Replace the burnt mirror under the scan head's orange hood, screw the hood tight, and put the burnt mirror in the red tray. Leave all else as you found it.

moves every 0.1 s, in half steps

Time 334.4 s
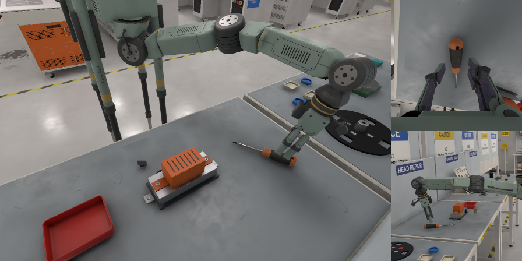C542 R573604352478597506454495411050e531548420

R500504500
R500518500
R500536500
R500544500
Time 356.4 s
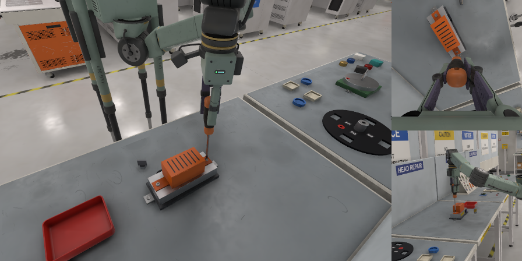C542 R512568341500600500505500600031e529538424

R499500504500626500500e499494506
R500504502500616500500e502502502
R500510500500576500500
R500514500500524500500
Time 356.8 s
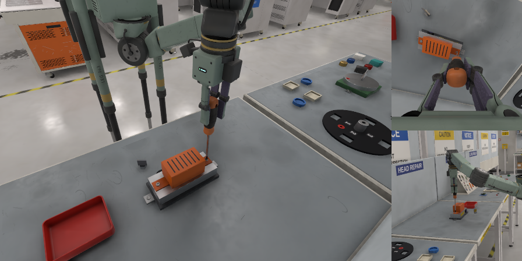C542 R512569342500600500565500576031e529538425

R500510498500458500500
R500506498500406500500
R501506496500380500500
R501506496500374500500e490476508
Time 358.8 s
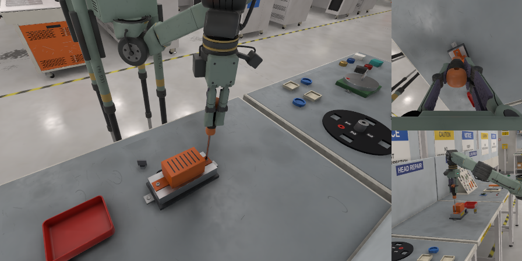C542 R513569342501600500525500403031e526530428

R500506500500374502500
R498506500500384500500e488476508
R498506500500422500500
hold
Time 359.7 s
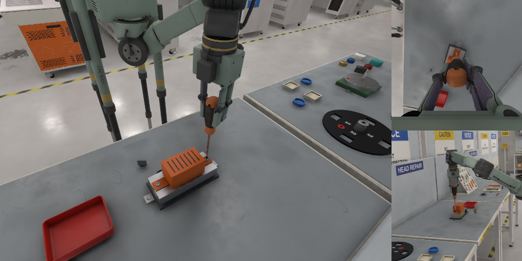C542 R513568342500600500578500438031e524526430

R502494498500592500500
R500500498500616500500
R500500498500620500500
R500500498500622500500
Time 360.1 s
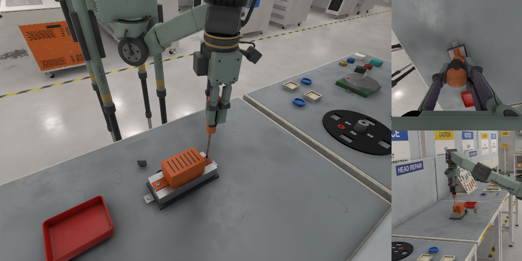C542 R513567341500600500517500401031e527532427

R500500498500624500500
R500500498500624500500
R500500498500624500500e504516489
R498500498500622500500
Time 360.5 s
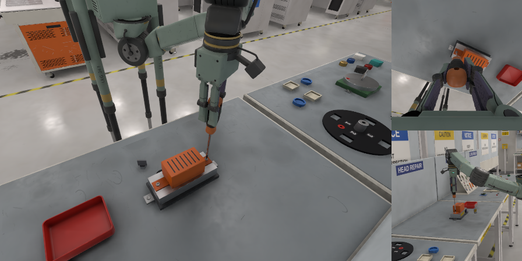C542 R513567341500600500436500423031e529538424

R498500498500624500500e499500496
R498500498500626500500e498498498
R498500500500622500500e498496498
R496500499500622500500e500498500
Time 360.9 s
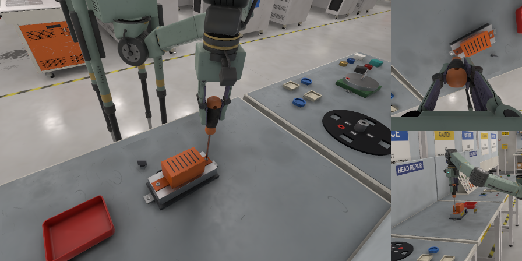C542 R513567341500600500400500499031e528538424

R498500500500624500500
R498498502500622500500e498494502
R498500502500622502500
R497498504500624500500e497490506
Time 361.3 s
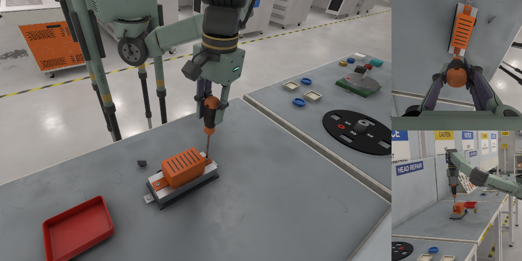C542 R512567341500600500434500575031e529538424

R498500502500626500500e502502502
R500500502500624500500e498492508
R500500502500624502500e502502502
R502500502500624500500e500498502
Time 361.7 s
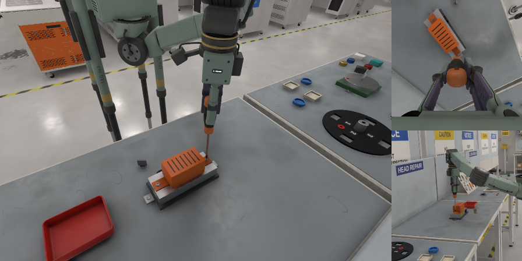C542 R512567341500600500516500599031e529538424

R500504502500616500500e500498502
R500510502500574500500
R500514500500524500500
R500510498500456500500
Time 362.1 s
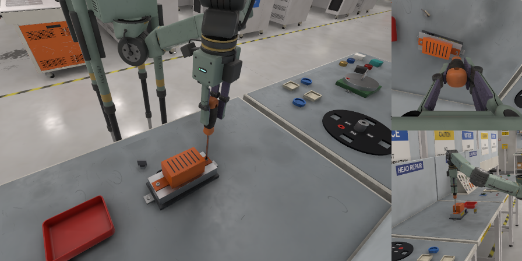C542 R512569342500600500565500576031e529538425

R500508498500406500500
R500506498500382500500
R501506496500376500500e491476506
R503508496502374500500
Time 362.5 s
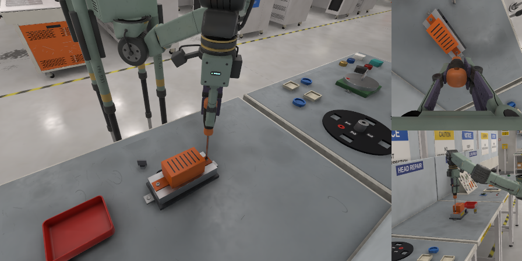C542 R512569341500600500498500600031e527533427

R503508496502374500500
R502508498500376500500e497490506
R502508498500372500500e497494504
R502506498500376500500e502506500
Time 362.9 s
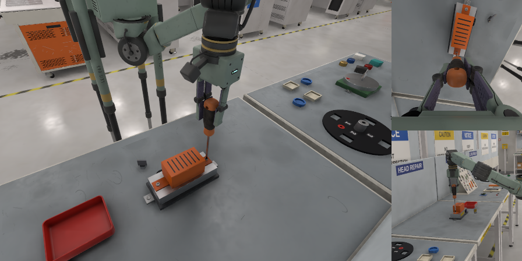C542 R512569341500600500422500563031e525529427

R502506500500374500500e502504500
R502508500500374500500e504508499
R504508501500372500500e502500502
R504508501502374500500e502504500
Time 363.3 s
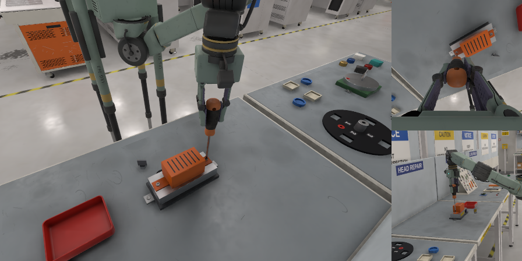C542 R513569341500600500402500481031e526530428

R502508500502374500500e500498502
R502506502500374500500e502502502
R502506502500374500500e506508503
R500508502500376500500e504504503
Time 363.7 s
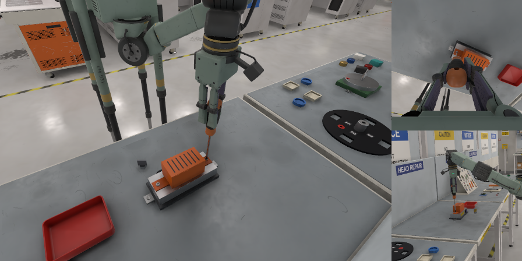C542 R513569341500600500452500412031e526530428

R500508502502376500500e499496504
R500508502500376500500e502504502
R500508502500376502500e502504502
R500506500500374502500e495490505
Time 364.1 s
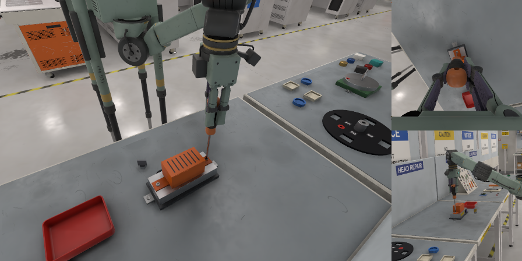C542 R513569342501600500536499407031e526530428

R498506500500382500500e500496502
R498508500500422500500
R500508500500468500500
R502508498500492502500
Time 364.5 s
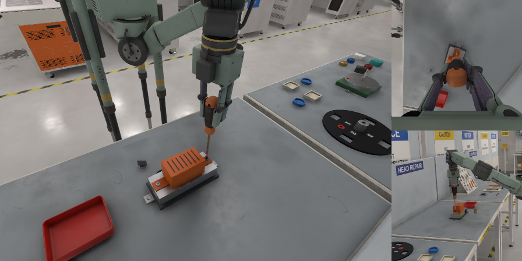C542 R513568342501600500579499439031e525528429

hold
R500506498
R500498500
R500490500500506500500
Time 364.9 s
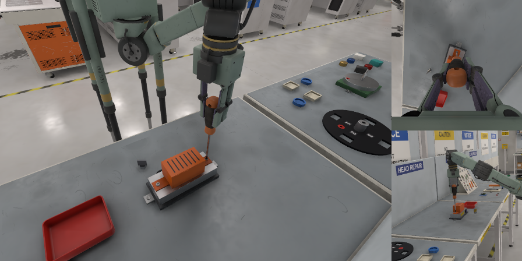C542 R513568342500600500580500439031e525528429

R502488500500546500500
R502492498500592500500
R502500498500618500500e518544483
R501502496500622500500
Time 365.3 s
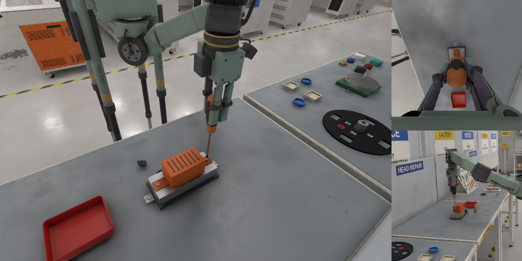C542 R513567342500600500539500408031e527533427

R500502498500624500500
R500500498500624500500e504514491
R500500498500622500500e501504494
R499498496500624500500e499502494
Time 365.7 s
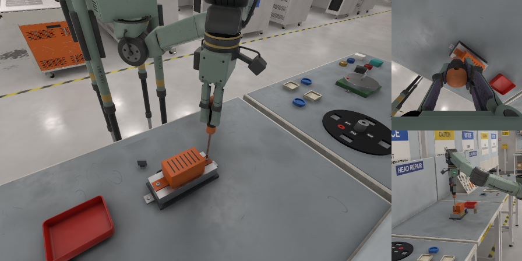C542 R513567341500600500453500412031e528537424

R498500498500620500500e498498498
R498500498500624500500
R498498500500624500500e500498500
R496500499500624502500
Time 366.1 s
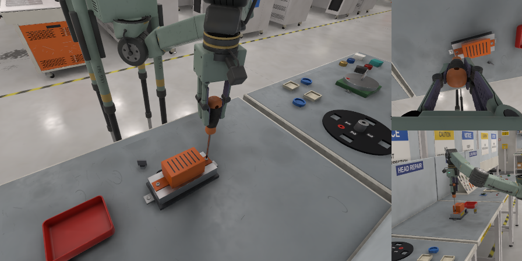C542 R513567340500600500402500478031e529538423

R498500502500622500500e499496504
R498500500500622500500e498498502
R498498502500624500500e498494502
R498500502500622502500e500498500
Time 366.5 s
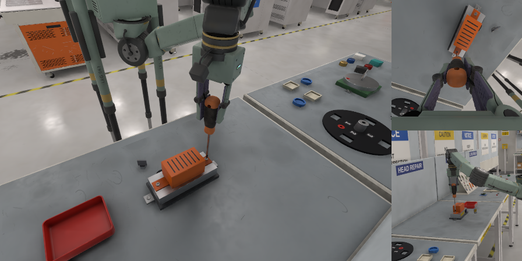C542 R512567341500600500420500560031e528538424

R498500502500624500500
R500500502500622500500e500498502
R498500502500624500500e500498502
R499500504500624500500e498492508
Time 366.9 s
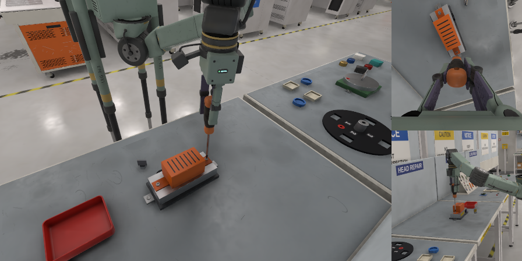C542 R512567341500600500495500600031e529538424

R500500502500622500500
R502502502500614500500e499494506
R500510500500576500500e498490508
R500514502500524500500e498490510
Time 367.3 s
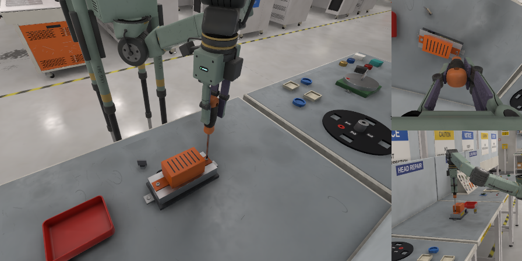C542 R512568341500600500564500577031e528537425

R500510500500458500500
R500508498500406500500
R501508496502380500500e493482505
R501508496502376500500
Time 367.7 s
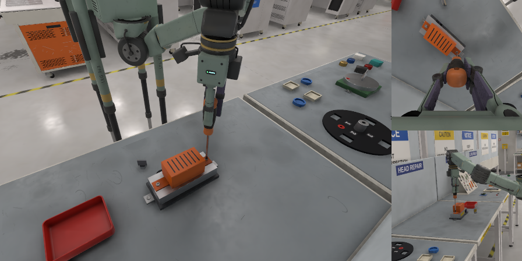C542 R512568341500600500518500598031e527534426

R503508496500376500500
R502508498500376500500e492482509
R502508498500374500500e497492504
R502508498502374500500e502506498
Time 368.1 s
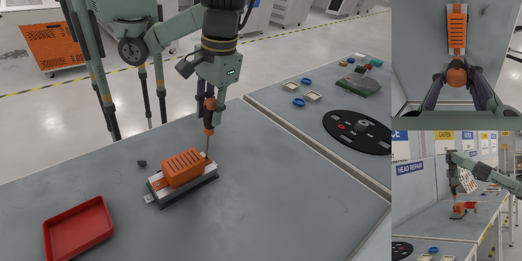C542 R512568341500600500437500577031e525530427

R502508498502376500500e500500500
R502508500500376500500e504508499
R502508500500376500500e501500504
R504508501500374502500e504506501
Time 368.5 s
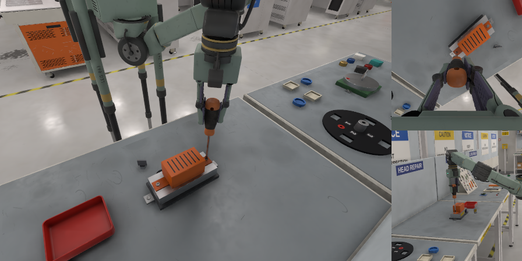C542 R513568341501600499400501503031e526530427

R504508501502374502500e502502502
R502508500502374500500e504508499
R500508500502374500500e500500502
R500508502500374500500e503506505
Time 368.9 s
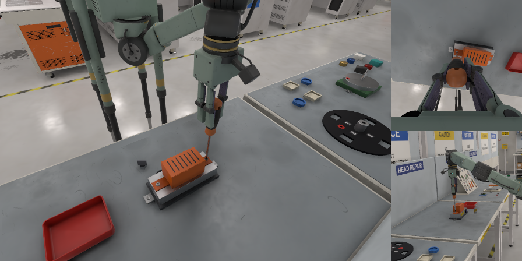C542 R513568341500600500434500425031e526530428

R502508502500374500500e501500506
R502508502500374500500e504506503
R500508502502372502500e502502502
R500508502500372500500e500500502
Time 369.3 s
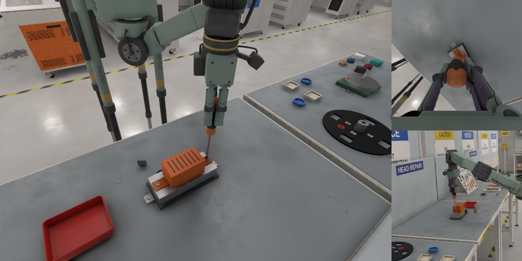C542 R513568342500600500515500401031e526530428

R500508500500374500500e502502500
R500508500500382500500e497494504
R500508500500424502500e497492504
R500508500500468500500
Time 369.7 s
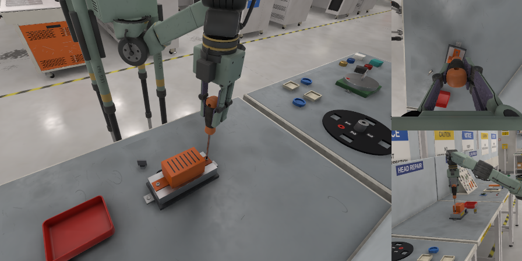C542 R513568342500600500578500437031e525528429

R500508498500492500500
hold
R500506498
R502494498500502500500
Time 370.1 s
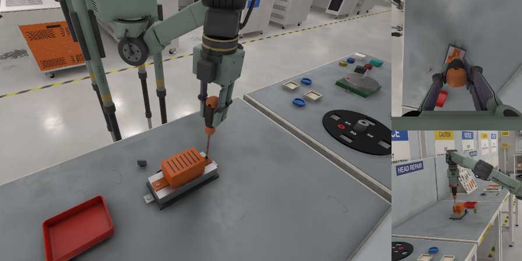C542 R513568342500600500580500440031e525528429

R503480494500506500500
R507478485500524500500
R509484473498546500500
R512494460500574500500
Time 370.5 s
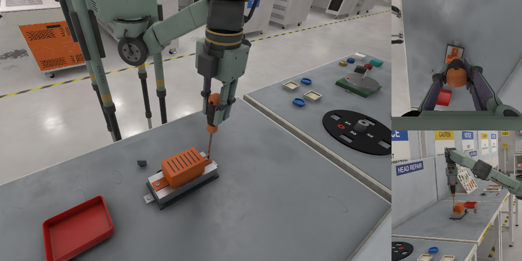C542 R514565339500600500568500427031e524528425

R509494453500596500500
R503494452500608500500
R496494456498612500500
R491496462498612500500
